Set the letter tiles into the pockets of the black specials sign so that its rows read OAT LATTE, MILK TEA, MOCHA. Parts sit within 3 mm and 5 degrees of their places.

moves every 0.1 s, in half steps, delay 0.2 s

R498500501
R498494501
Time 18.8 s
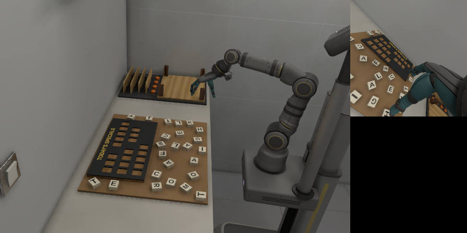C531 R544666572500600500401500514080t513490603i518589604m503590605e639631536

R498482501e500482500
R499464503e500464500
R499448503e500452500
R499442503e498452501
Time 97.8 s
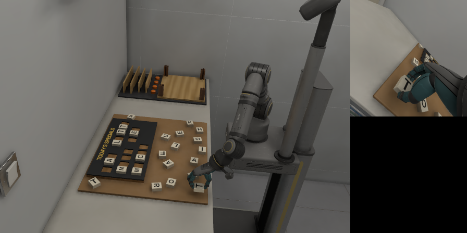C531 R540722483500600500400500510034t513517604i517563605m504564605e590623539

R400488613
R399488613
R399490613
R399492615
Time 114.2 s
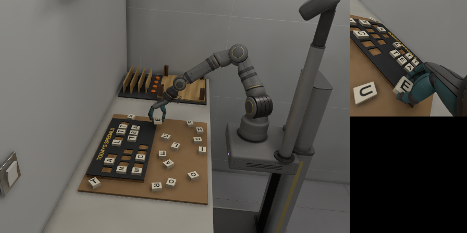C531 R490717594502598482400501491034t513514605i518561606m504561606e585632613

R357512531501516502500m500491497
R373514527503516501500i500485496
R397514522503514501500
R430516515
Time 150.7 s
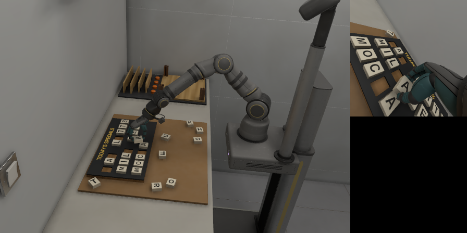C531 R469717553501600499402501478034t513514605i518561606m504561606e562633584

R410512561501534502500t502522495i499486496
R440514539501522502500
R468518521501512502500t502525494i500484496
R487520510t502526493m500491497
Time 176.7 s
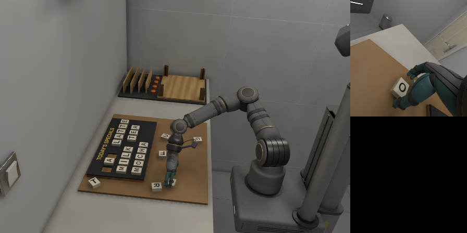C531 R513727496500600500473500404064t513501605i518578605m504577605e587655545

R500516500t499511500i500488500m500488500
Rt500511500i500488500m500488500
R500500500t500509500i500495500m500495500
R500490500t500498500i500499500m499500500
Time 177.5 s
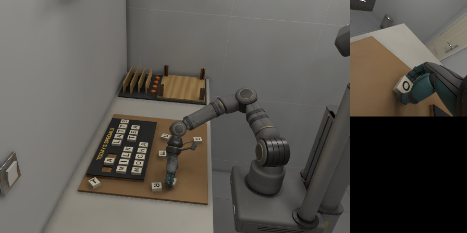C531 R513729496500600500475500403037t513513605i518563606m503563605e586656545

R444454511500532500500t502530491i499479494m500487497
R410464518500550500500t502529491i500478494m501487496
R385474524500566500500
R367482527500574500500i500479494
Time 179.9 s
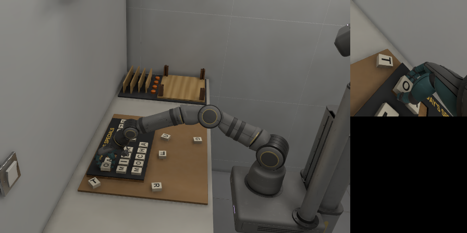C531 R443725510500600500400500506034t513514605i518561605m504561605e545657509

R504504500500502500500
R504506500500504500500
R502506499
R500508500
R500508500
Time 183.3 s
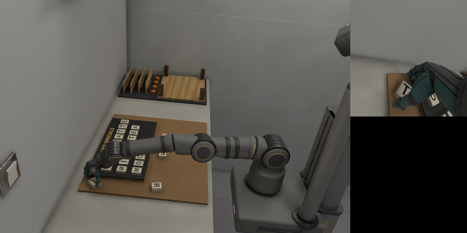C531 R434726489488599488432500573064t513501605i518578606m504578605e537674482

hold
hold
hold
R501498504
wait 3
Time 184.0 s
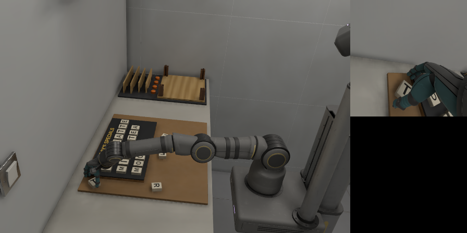C531 R434727489488599488432500573064t513501605i518578606m504578605e537675482

Rt500502500i499498500m500497500
R501502504t500504500i499496500m500495500
R502506506500502500500
R502508506t500504500i500496500m500495500
R503512501t500504500i500496500
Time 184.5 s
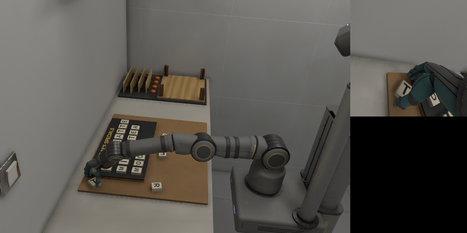C531 R434727490488599488432500573059t513503605i517575606m504574605e537674483

R502512499t500501500i500501500m500500499
R500512500t500507500i500496500m500497500
R501510502t499501500i500498500m500499500
R501506502t500507500i500496500m500497500
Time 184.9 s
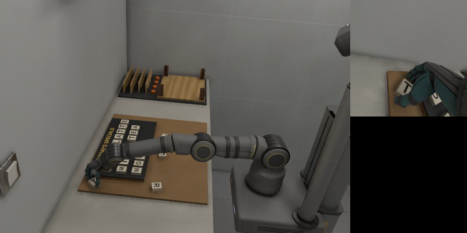C531 R434729490488599488433500574053t513506605i517573606m504571605e537674483

R501502502t500499500i500499500m500501500
Rt500499500m500501500
Ri500501500
hold
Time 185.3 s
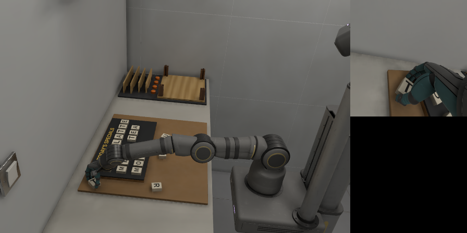C531 R434730490488599488433500574047t513510605i517570606m504570605e537675483

Rt500502500i500498500m500497500
R500500500t500508500i500492500m500492500
R500502500t500501500i500497500m500497500
Rt500509499i500495499m500497499
Rt500501500i500497500m500498500
R501490502t500504500i500495500m500495500
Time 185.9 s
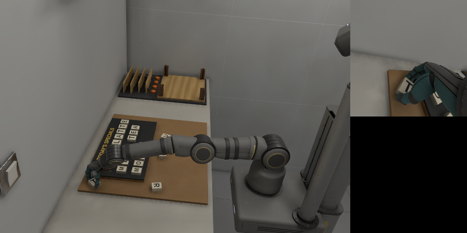C531 R434731490488599488433500574040t513513605i517565606m504565605e537676482

R501480502t500499500i501500500
R501464504501498502500t501510498i500495499m500499499
R504456509500494500500t502522495i500489497m500497498
R509450533500484500500t503532490i499482495m500493497
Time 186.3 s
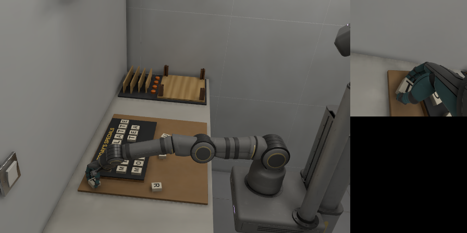C531 R434729490488599488433500574037t513513605i518563606m504563605e537675483

R517452558500472500500t502529491m500491498
R526462588500456500500t502529491i499480495m500490498
R533474612499442498500
R536490628499434498500
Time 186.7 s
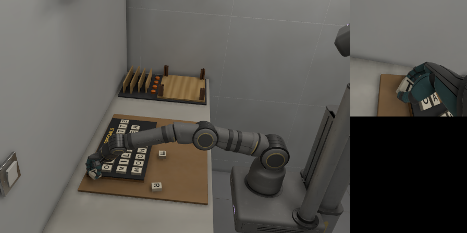C531 R435721495488599487426500567034t513517604i517563605m504564605e539662488

R534498630498432501500
R532504619499438503500
R526506599499448503500
R519514565500464500500
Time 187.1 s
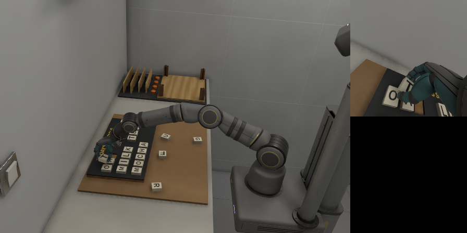C531 R441719516495599484406501533034t513516604i517563605m503563605e546656509

R512520536500480500500
R506522515
R502522506
R501520502
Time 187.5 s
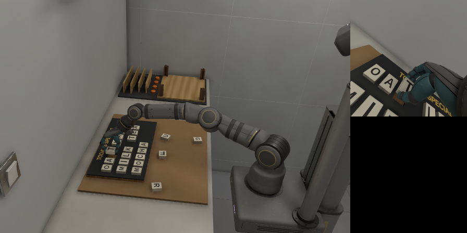C531 R445720530498598482400500509034t513516604i517563605m503563605e547667518

R500516500
hold
hold
hold
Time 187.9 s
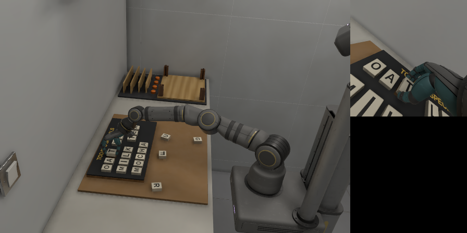C531 R445724531499598482400500507034t513516604i517563605m503563605e547669518

R500498500500498500500
hold
R499500498
R500502500
R500506500500498500500
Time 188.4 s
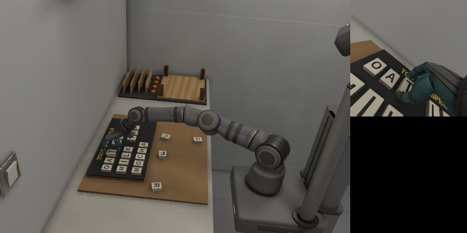C531 R445725531499598482400500507034t513516604i517563605m503563605e547670518

R500506500
R500508500
R502508499
R502506499
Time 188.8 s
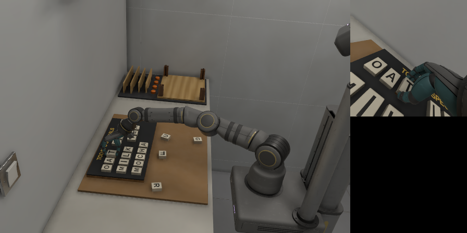C531 R445726531499598482400500506034t513516604i517563605m503563605e546671517

hold
R500502500
hold
hold
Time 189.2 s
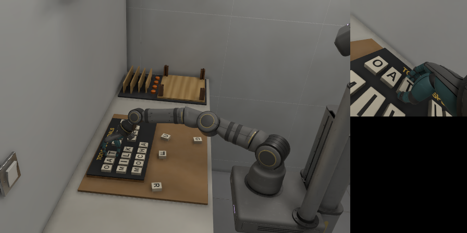C531 R445727531499598482400500506034t513516604i517563605m503563605e546671518

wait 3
R499500498
hold
hold
R500502500t501515497i500490498m500495499
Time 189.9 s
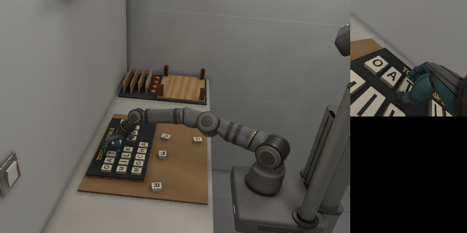C531 R445727531499598482400500506034t513516604i517563605m503563605e546671517

R500504500t500501500i500499500m500499500
Rt500499500i500501500m500501500
R502502499t500499500i500502500m500502500
R502498499t500499500i500503500m500503501
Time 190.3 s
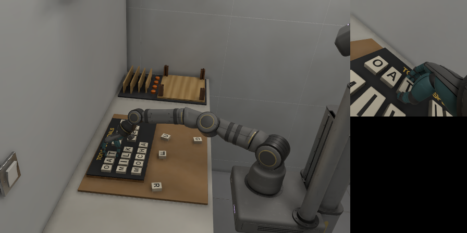C531 R445727531499598482400500506036t513514605i517563605m503563605e546672517

R500492500t500498500i500503500m500504501
R500480500t500491499i500508500m500510500
R502464499t500487500i500513500m500515500
R510448498t500489500i500510500m500511500
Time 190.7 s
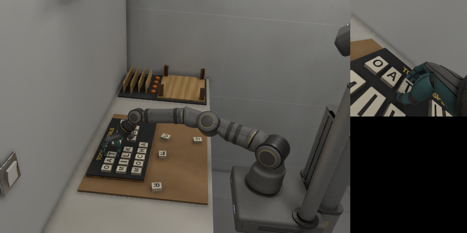C531 R445727531499598482400500506041t513512605i517566605m503566605e546671518

R522436500t500494500m500505500e531442529
R549428498i501501500
R579422494
R611422493
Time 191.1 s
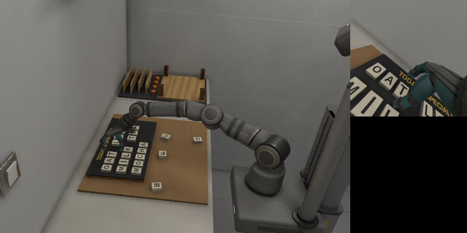C531 R448717531499598482400500506064t512501605i517577605m503578605e549664520

R627426490
R623434490
R604444491
R570458492
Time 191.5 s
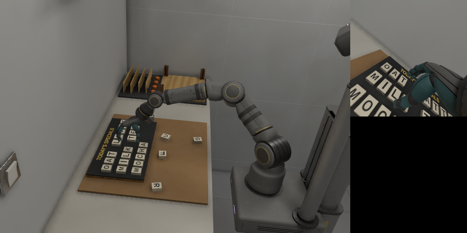C531 R468703530498598483400499506064t512501604i518577605m503578605e568642528

R539470495
hold
hold
hold
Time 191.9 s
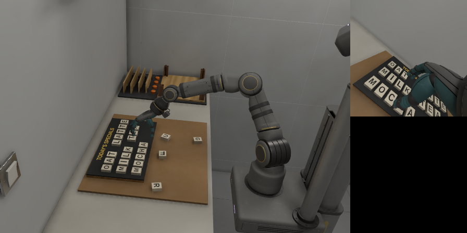C531 R480695528498598483400499506064t512501604i518577605m503578605e582630526

hold
hold
R500498500
R498498501
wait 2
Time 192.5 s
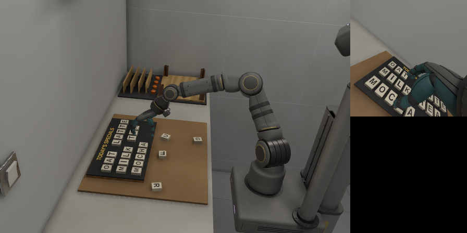C531 R480695529499598482400500506064t512501604i518577605m503578605e582630526

hold
hold
hold
hold
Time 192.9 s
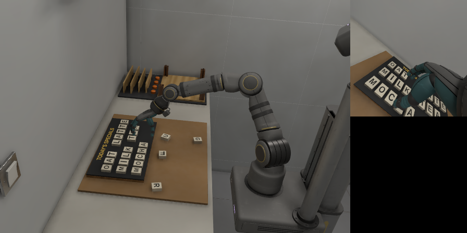C531 R480695529499598482400500506064t512501604i518577605m503578605e582630526

hold
hold
hold
hold
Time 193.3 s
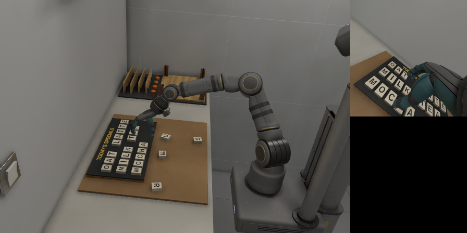C531 R480695529499598482400500506064t512501604i518577605m503578605e582630526

done
